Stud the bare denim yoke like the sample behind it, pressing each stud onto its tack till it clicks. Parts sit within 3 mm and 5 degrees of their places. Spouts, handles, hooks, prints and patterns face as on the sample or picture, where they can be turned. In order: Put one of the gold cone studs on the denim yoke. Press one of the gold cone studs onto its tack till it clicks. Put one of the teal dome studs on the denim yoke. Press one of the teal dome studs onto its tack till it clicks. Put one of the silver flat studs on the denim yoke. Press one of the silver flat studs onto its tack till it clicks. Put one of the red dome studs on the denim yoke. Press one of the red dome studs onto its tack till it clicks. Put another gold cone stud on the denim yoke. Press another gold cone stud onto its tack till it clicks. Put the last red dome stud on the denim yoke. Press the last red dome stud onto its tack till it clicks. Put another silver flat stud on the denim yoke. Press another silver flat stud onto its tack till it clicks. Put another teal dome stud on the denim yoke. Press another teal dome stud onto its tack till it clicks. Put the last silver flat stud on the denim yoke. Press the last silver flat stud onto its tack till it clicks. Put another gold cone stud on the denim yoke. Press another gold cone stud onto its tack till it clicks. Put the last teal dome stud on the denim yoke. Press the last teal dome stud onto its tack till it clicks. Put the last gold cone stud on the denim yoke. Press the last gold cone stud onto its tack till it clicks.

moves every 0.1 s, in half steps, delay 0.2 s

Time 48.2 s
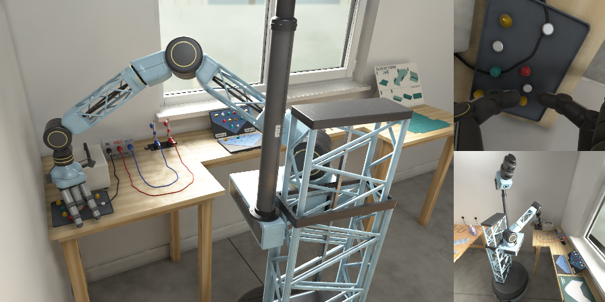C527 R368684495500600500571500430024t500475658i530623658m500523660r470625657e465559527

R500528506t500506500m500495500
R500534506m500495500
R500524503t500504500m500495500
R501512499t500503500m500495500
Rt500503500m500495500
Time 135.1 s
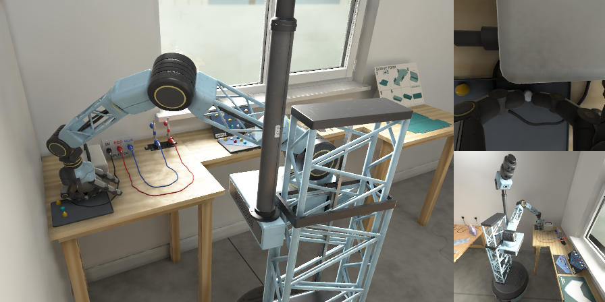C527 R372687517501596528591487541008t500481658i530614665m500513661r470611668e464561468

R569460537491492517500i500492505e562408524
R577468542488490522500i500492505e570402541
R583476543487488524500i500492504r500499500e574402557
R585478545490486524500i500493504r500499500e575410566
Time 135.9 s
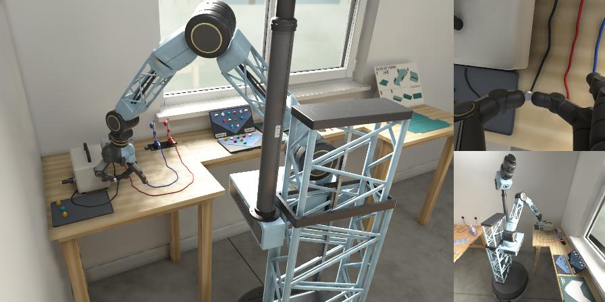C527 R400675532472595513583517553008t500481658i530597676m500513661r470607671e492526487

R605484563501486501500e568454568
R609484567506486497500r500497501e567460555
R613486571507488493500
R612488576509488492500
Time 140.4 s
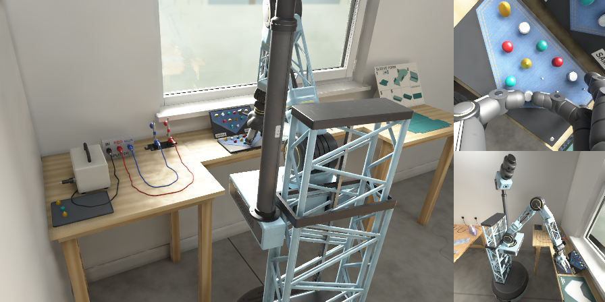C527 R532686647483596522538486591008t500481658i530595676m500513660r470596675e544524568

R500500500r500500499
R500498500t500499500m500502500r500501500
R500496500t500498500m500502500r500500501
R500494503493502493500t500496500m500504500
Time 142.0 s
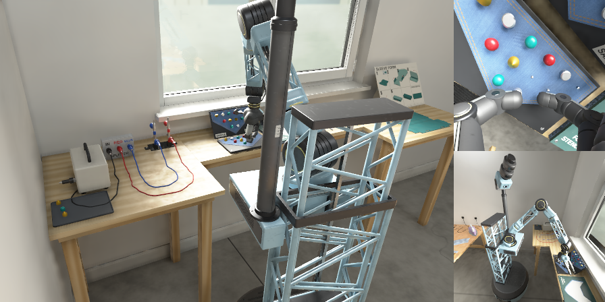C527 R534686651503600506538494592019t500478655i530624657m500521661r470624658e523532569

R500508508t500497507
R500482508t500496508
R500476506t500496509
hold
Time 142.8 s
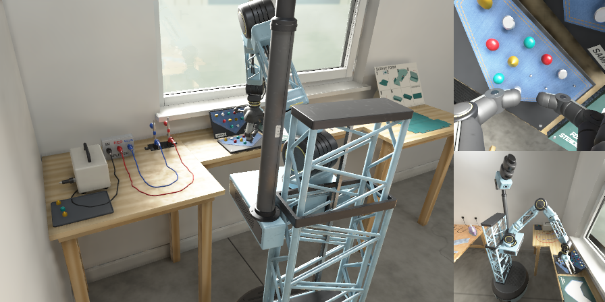C527 R534684652503600506538493592021t500476660i530624657m500520660r470624657e523531568

R496482493t500498499
R489470480504496501500
R478462454508488503500
R467462429513480504500
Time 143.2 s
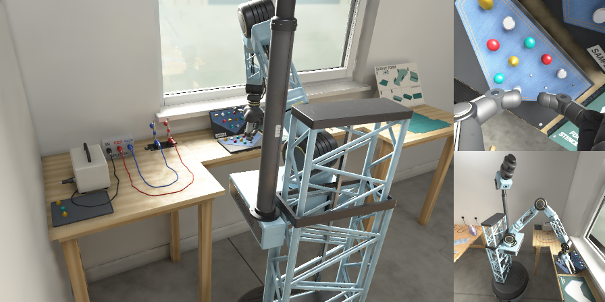C527 R533682652503600507539493592023t500476658i530624657m500522660r470624657e523530567

R461466413517474506500
R456470409520468506500
R455470404518464505500
R451470400514462503500
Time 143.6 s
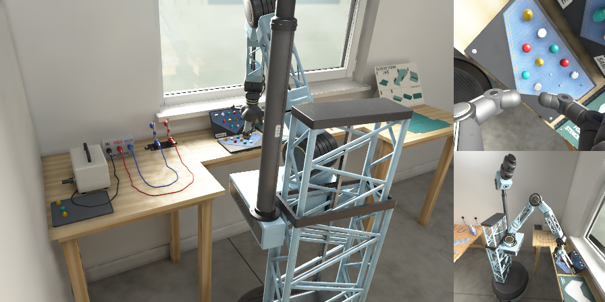C527 R526674637497599517525484596025t500475658i530624657m500523660r470624657e531516549

R447470399510460502500
R442474400506460500500
R435478401500460497500
R431482405494462494500
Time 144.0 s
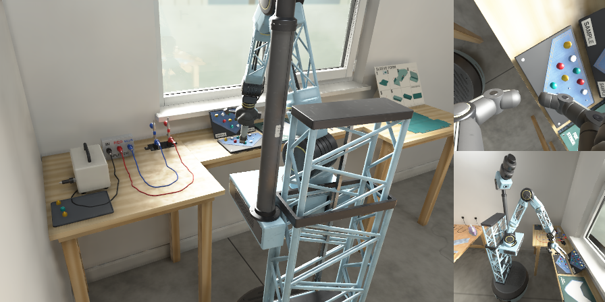C527 R516668618490596525499474597025t500475658i530624657m500523660r470624657e540507532

R428484411492462491500
R427486412490462490500
R422488414492462491500
R420490414493462496500
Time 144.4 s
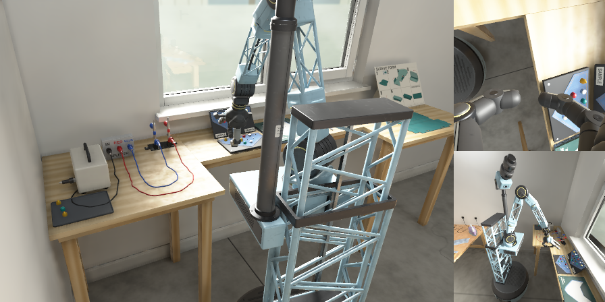C527 R503665599488597520472477593025t500475658i530624657m500523660r470624657e542505521

R418492415497460497500
R418492415499460499500
R414494416501460501500
R412496418503460503500
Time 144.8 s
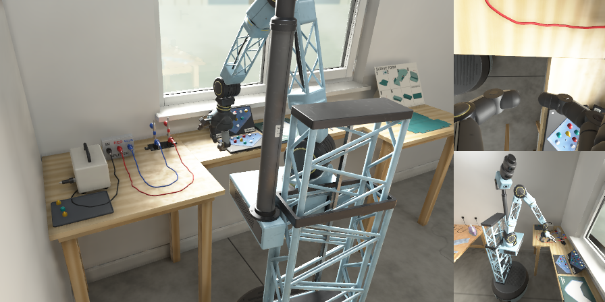C527 R487663581488598514447481583025t500475658i530624657m500523660r470624657e541504516

R415498421506462506500
R414500422507462507500
R414500425507462510500
R414500425508462511500e479504484
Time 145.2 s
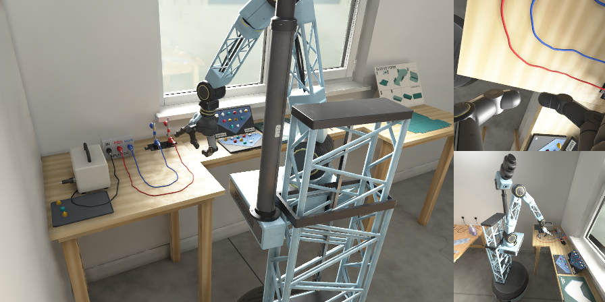C527 R470662565483598514427478565025t500475658i530624657m500523660r470624657e539504512

R412500426508462511500e476506484
R411502425508462511500
R407502429507462507500
R404504429506462503500
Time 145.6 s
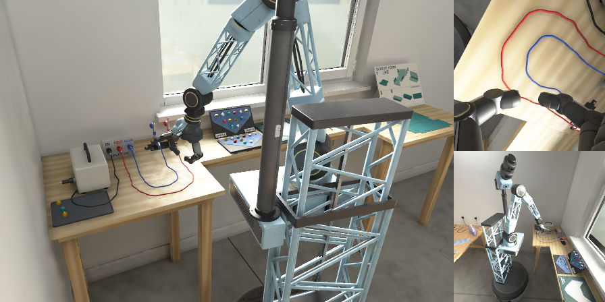C527 R452662549473595513414470541025t500475658i530624657m500523660r470624657e534505509

R401506429506460503500
R401508432506460500500
R398508437507462499500
R395510440507462496500
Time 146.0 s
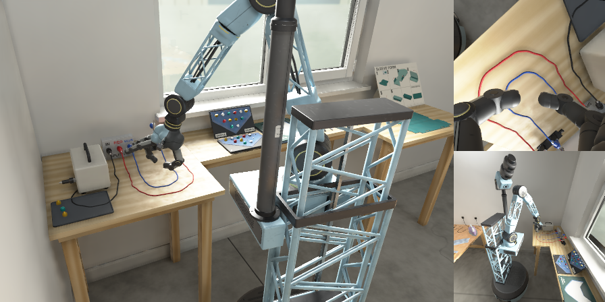C527 R432663535468594510407467515025t500475658i530624657m500523660r470624657e523508508

R394514447506462492500
R396516456503462486500
R399518467503466480500
R403522477502468476500e405560514
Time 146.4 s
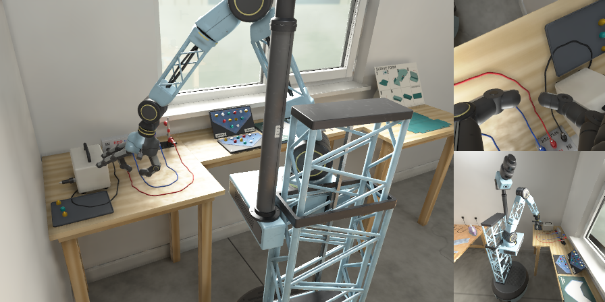C527 R412666523471595506405472488025t500475658i530624657m500523660r470624657e508516509

R408524486500470475500
R410526490499470473500
R407528493499474476500
R415530493499478482500
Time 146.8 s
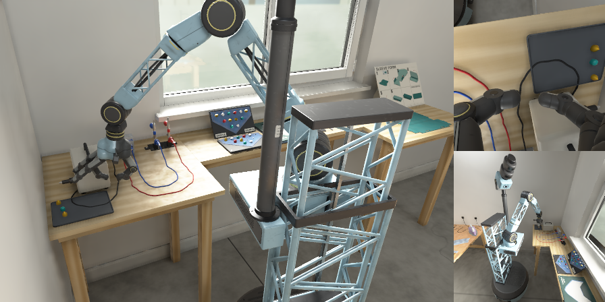C527 R395669519485599502406487469025t500475658i530624657m500523660r470624657e493525511

R435530493499486487500
R462526498
R484514498
hold
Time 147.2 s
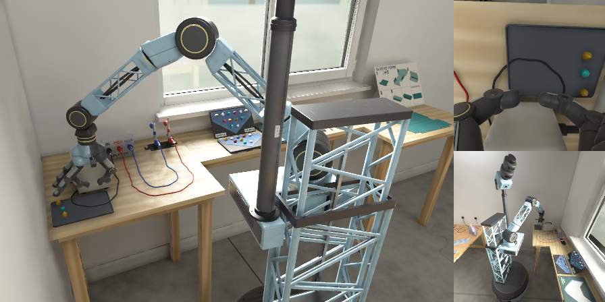C527 R378676517501600500411501454025t500475658i530624657m500523660r470624657e474544514

hold
R500498500
Ri500496503m500498501r500497503
Ri500495504m500499501r500495504
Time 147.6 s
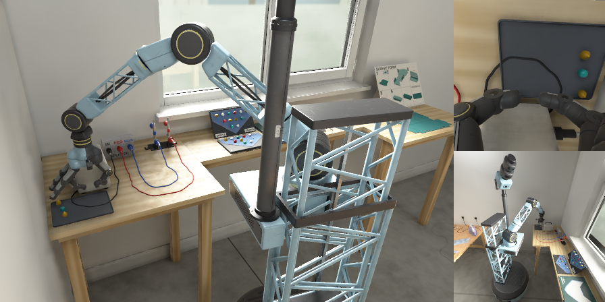C527 R377678517500600500411500454025t500475658i530624657m500523660r470624657e473544514

Ri500495504m500505502r500495504
Ri500495504m500505502r500495504
Ri500495504r500495504
Ri500495504m500505502r500495504
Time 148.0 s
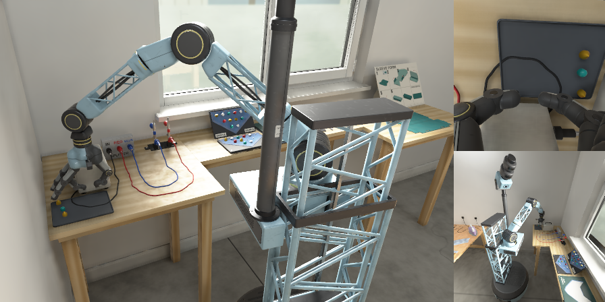C527 R376677517500600500411500454027t500475658i530620661m500525661r470619661e473544514

Ri500495504m500505502r500495504
Ri500495504r500495504
Ri500495504m500504501r500495504
Ri500495504m500503501r500495504
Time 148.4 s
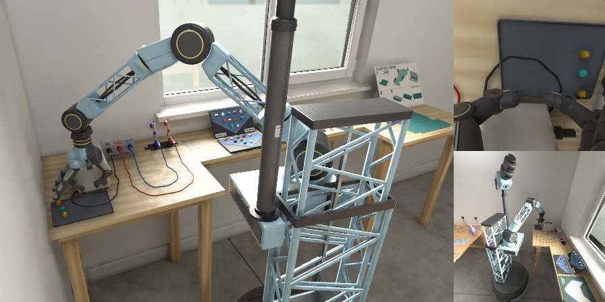C527 R376677517500600500411500454033t500475658i530613666m500531664r470614666e473544514

Ri500495503r500495504
Ri500495503m500502501r500495503
Ri500495503r500495503
Ri500494503m500501501r500497502
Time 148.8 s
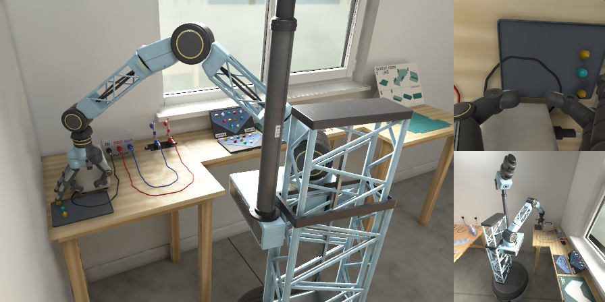C527 R376677517500600500411500454036t500475658i530607670m500534665r470608670e473544514

Ri500494503m500501501r500495503
Ri500494503m500501501r500496502
R499500499i500494503m500501501r500499500
Ri500494503m500501501r500499500
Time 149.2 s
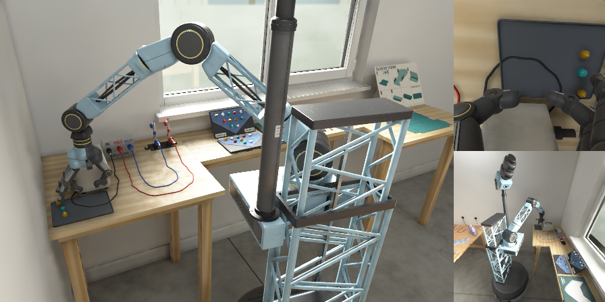C527 R376677517500600500411500454037t500475658i530601674m500535666r470602674e473544514

R497500497i500494503m500501501r500497501
R497500497i500495502m500501501r500495502
R497502497m500501501r500495502
R494502497i500497501m500501501r500495502
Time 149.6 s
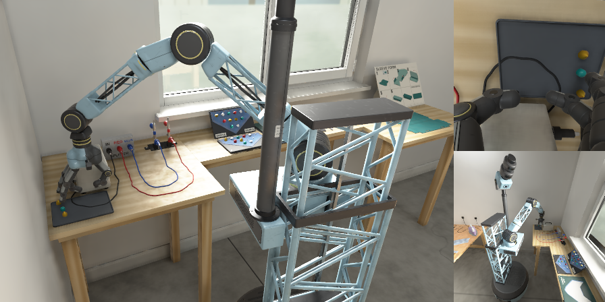C527 R376678516500600500411500454038t500475658i530594677m500536667r470599675e473545514

R494502497m500501501r500495502
R493502496m500501501r500495502
R494502494m500501501r500496502
R494502494m500501501
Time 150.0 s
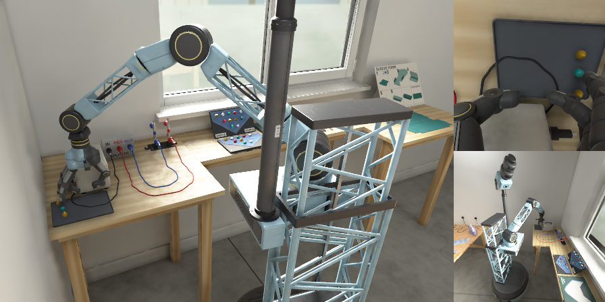C527 R375678516500600500411500454040t500475658i530591678m500538668r470593677e472546514

R494502494m500501501
R493502496m500501501
R493502496m500501501
R493502496m500502501
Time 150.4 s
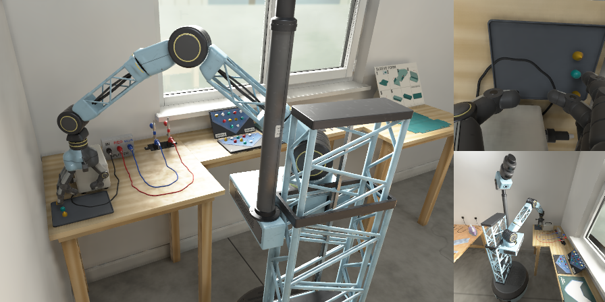C527 R373679515500600500411500454041t500475658i530591678m500539669r470591678e471546513

R494502497
R494502497m500502501
R494502497
R496500496
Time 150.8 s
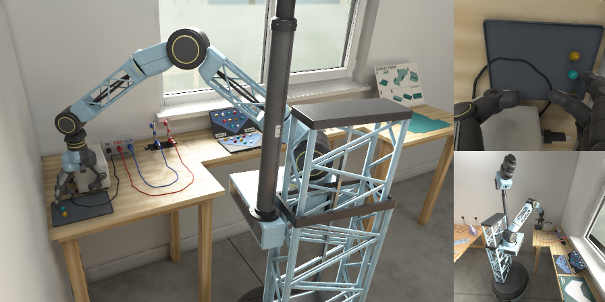C527 R372679514500600500411500454043t500475658i530591678m500541671r470591678e470548513

R496500496m500501501
R497500497m500501501
Rm500501501
R499500499m500502501
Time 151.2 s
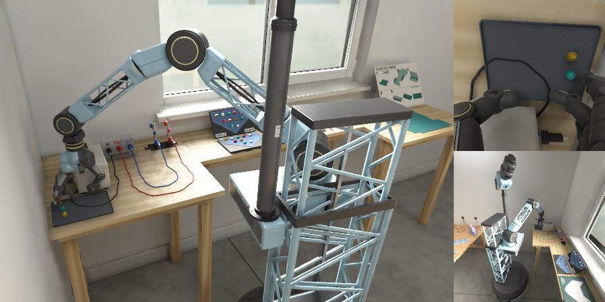C527 R371679513500600500411500454044t500475658i530591678m500542671r470591678e470548512

hold
Rm500502501
hold
Rm500502501
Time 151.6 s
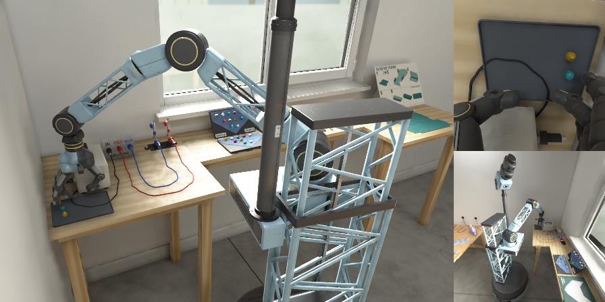C527 R371679513500600500411500454048t500475658i530591678m500546674r470591678e469549512

hold
Rm500498501
Rm500506500
Rm500502501
Rm500503501
hold
Rm500501501
hold
Rm500502501
hold
Rm500502501
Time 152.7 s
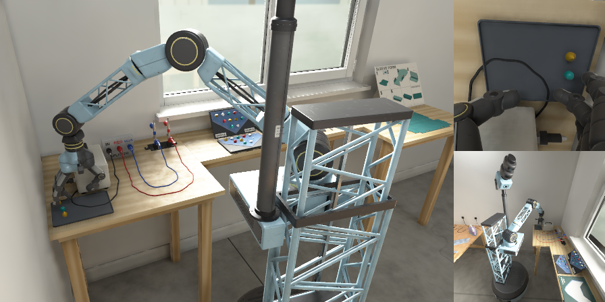C527 R371679513500600500411500454053t500475658i530591678m500551676r470591678e469549512

Rm500502501
hold
Rm500502500
Rm500502500
R500500500m500507502
R497500500
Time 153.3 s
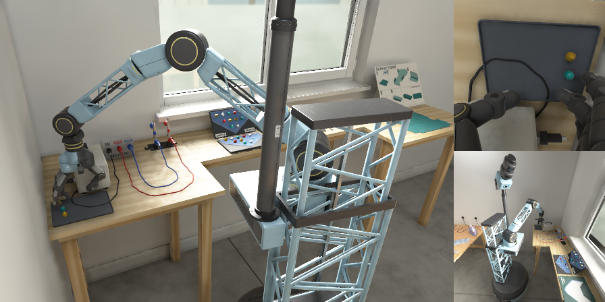C527 R371679513500600500411500454055t500475659i530591678m500553676r470591678e469549512

R494500497m500506502
R493500496m500507502
R493500496m500507502
Rm500507501
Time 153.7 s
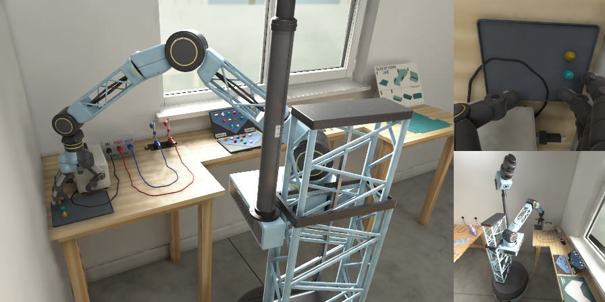C527 R370680512500600500411500454062t500475658i530591678m500561679r470591678e469550512

Rm500508501
Rm500508500
Rm500508500
Rm500509498
